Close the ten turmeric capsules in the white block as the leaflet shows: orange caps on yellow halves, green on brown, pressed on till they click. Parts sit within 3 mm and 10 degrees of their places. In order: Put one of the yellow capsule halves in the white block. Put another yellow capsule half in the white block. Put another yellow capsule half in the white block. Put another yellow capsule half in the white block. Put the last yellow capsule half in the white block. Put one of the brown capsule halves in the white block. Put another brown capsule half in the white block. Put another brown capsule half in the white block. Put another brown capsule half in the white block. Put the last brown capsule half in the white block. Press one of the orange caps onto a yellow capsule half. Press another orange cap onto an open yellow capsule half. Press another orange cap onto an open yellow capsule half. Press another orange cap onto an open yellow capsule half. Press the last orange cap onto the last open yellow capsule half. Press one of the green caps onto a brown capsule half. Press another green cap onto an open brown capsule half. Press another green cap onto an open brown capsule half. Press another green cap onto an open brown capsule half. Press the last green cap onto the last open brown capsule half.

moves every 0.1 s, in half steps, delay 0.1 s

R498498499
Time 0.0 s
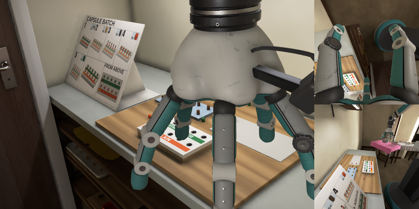C525 R513553319500600500412500548158t500410647i585472647m553573647r447573647l415472647e432430322

Ri502499499l498499499
Ri510497495l490497495
Ri519494489l481494489
R499500502i518494489l482494489
Ri516495489l484495489
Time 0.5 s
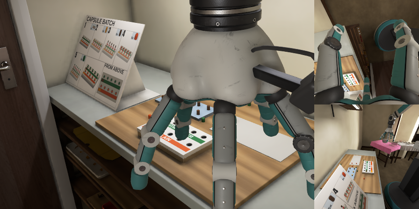C525 R513553319500600500412500548158t500410647i598468640m553573647r447573647l402468640e432430322

Ri512496491l488496491
hold
hold
R497498500
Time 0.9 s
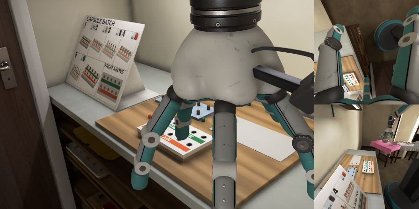C525 R514553320500600500412500548158t500410647i613463629m553573647r447573647l387463629e432430322

R492498507500504500500t500504500m498497500r502497500
R483500519500510500500t500507500m496494500r504494500
R462504546500520500500t500510500m494492500r506492500
R443506574500532500500t500510500m494492500r506492500
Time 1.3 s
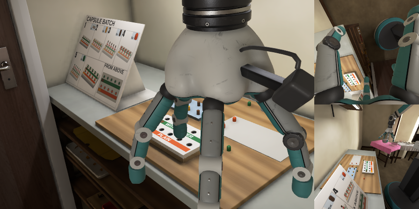C525 R511553323500600500415500553153t500416647i613463629m550568647r450568647l387463629e431429322

R428508593500540500500t500509500m494492500r506492500
R422508601500544500500t500507500m494491500r506491500
R421508603500544500500t500505500m494491500r506491500
R421508603503546500500t500505500m494491500r506491500
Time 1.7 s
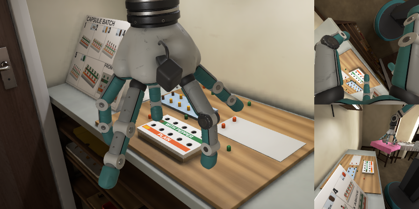C525 R495555343500600499435501576128t500427647i613463629m542558647r458558647l387463629e422426327

R421510603503546500500t500506500m493491500r506491500
R421510603502546501500t500507500m493491500r507491500
R421510603502544501500t500508500m493491500r507491500
R422508601502544501500t500508500m493491500r507491500
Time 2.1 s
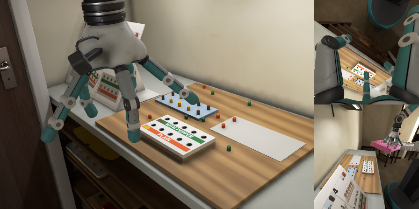C525 R478558366501600499465501594105t500434647i613463629m534547647r466547647l387463629e414425331

R426508597502544501500t500508500m493491500r507491500
R432508592503540502500t500508500m493491500r507491500
R442508579503534502500t500509500m493490500r507490500
R451506563502528501500t500510500m493490500r507490500
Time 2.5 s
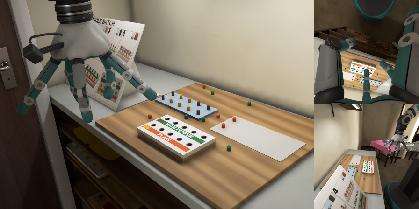C525 R461560389500600499498501600078t500446647i613463629m525535647r475535647l387463629e411425337

R466502544502520501500t500510500m493490500r507490500
R478502529502514501500t500511499m493490499r507490499
R488500516t500511499m493490499r507490499
R495500506502502501500t500511500m493490500r507490500
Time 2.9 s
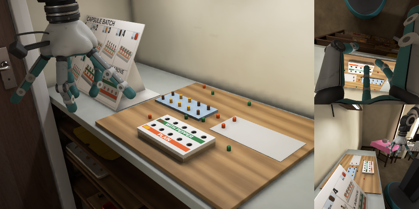C525 R455561396500600499510501600050t500459646i613463629m517523647r483523647l387463629e411425340

Rt500511500m493491500r507491500
R501498498t500511500m497496500r503496500
Rt500511500m497496500r503496500
Rt500511500
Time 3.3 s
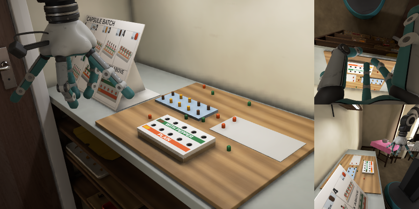C525 R455561397500600500510501600028t500473647i613463629m511516647r488516647l387463629e411425341

Rt500504500m499498499r501498499
Rt500507496i498501501m495492496r506492496l502501501
R501498496t500501500i500501500m500499500r501499500l500501500
Rt500502500i501500499m500501500r500501500l499500499
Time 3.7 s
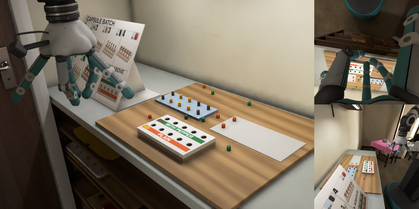C525 R455561396500600500510500600014t500481645i611464630m508511645r492511645l389464630e411425340

Rt500508496i498500502m496495496r504495496l502500502
Rt500519489i494501505m490486490r510486490l506501505
Rt500520487i494502505m489484488r511484488
Rt500511493i494502505m491490492r508490492l506502505
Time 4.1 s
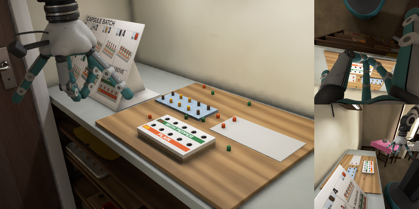C525 R455561396500600500510500600000t500494639i608465633m506504641r494504641l392465633e411425340

Rt500489508i505499496m504510505r496510505l495499496 B502501498
Rt500489507i504499497m503508504r497508504l496499497 B509503491
Rt500490507i506498495m504509505r496509505l494498495 B518507481
B528510471
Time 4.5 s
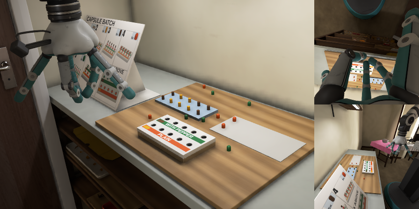C525 R458560398500600500513500599014t500484646i611464631m509511645r491511645l389464631e412425344

Rt500499501 B536512463
B542514456
B547516451
B550517448
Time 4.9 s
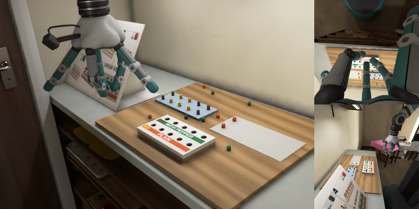C525 R472560407500600500525500597018t500483647i613463629m510513647r490513647l388463630e420425359

B551516447
B550516448
B547515451
B542514456
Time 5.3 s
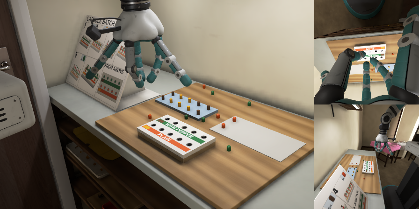C525 R492561416500600500540501592018t500483647i613463629m510513647r490513647l388463630e432425376

B535512463
B527510471
B518507480
B509503490
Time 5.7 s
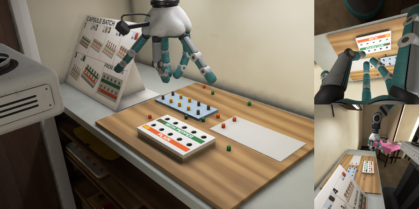C525 R503561419500600500548501588018t500483647i613463629m510513647r490513647l388463630e439425383

hold
hold
hold
hold
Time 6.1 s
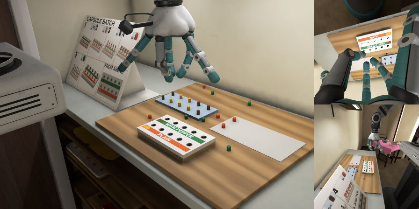C525 R504560418500600500549500587018t500483647i613463629m510513647r490513647l388463630e441425385

R498500510500502500500
R492500523500508500500
R485502550500516500500
R479506577500524500500
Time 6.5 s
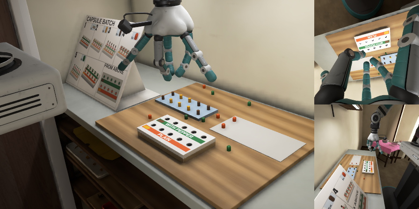C525 R503561422500600499553501585018t500483647i613463629m510513647r490513647l388463630e441426386

R474508595500530500500
R474506597502530500500
R477506585502528500500
R480504571502524500500
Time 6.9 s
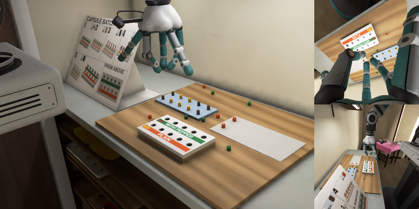C525 R497562443500600499570501572018t500483647i613463629m510513647r490513647l388463630e444428394

R485502552502518500500
R490502532502512500500
R496500517
R499498506
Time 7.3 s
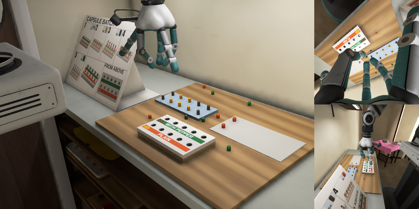C525 R495563454499600499578501563018t500483647i613463629m510513647r490513647l388463630e445430400

R498498500
hold
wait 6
R500498494
hold
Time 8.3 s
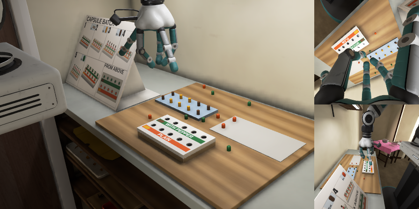C525 R494563454499600500578501563018t500483647i613463629m510513647r490513647l388463630e445430400

R501498496500502498500
hold
R500500498500500500500
R507512504
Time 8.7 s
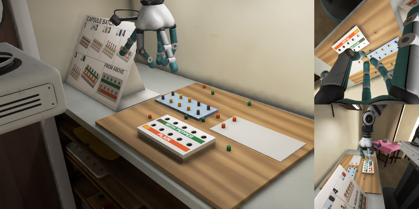C525 R495563454500600500578500562018t500483647i613463629m510513647r490513647l388463630e445430400

R521530514
R546562530
R563592545500502500500
R568602548
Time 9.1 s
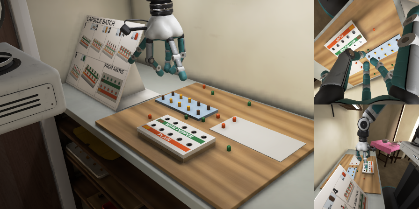C525 R501574459499600499578501562018t500483647i613463629m510513647r490513647l388463630e452435407

R564594543
R549572533
R535550523
R520528511
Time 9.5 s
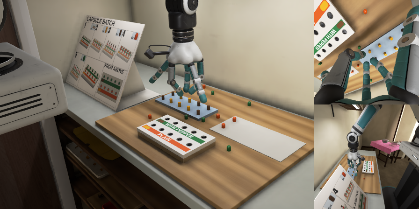C525 R514592468499600499579501562018t500483647i613463629m510513647r490513647l388463630e467451421

R509512504502502499500
hold
R500500498
hold
hold
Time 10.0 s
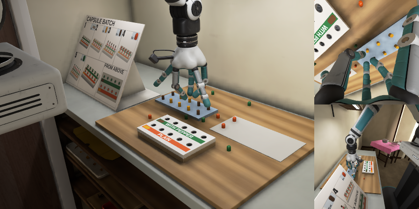C525 R516595470500600500579500561018t500483647i613463629m510513647r490513647l388463630e469455423

hold
R499508498
R496520499
R496526501
R496526501
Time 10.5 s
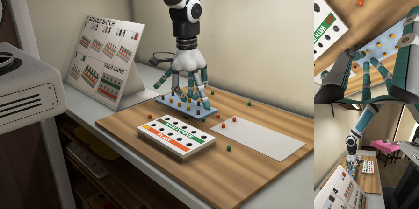C525 R516599470500600500579500561018t500483647i613463629m510513647r490513647l388463630e471457424

R496526499
R499522498t500502500m498499500r502499500
R501516496t500505500m496496500r503496500
R501510496t500505500r503496500
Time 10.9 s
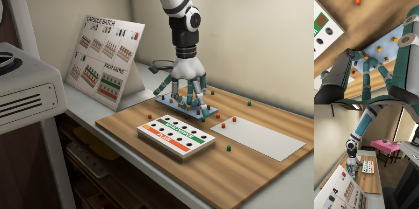C525 R515604470500600500579500561018t500483647i613463629m510513647r490513647l388463630e472460426

Rt500505500m497495500r503495500
R499500498t500505500m497495500r504495500
Rt500505500m496495499r504495499
Rt500502499m498498498r502497499
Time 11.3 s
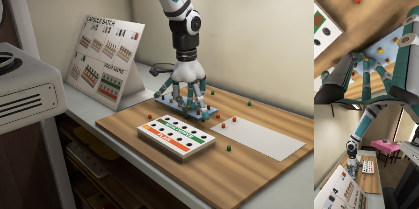C525 R515605470500600500579500561006t500489647i613463629m507509648r493509648l388463630e472461427

Rt500505496i499500501m497496496r503496496l501500500
Rt500508494i496501503m495493495r505494495l503501503
Rt500510494i493502506m494493495r506493495l506502506
Rt500509495i494502505l506502505
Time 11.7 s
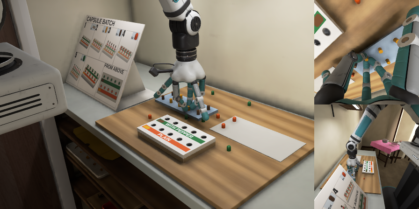C525 R515605470500600500579500561005t500490646i610464632m506508647r494508647l391464633e472461427

R499488498i494502505m495493495l506502505
R499474498i494502505l506502505
R494458490i494502504
R484448480i494502504
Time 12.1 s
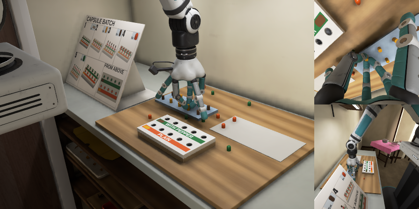C525 R515603470500600500579500561004t500490646i604466637m506508647r494508647l397466638e471459426

R465450460
R443462438i495502503
R432478425500498500500
R430490425i495502503r505493495
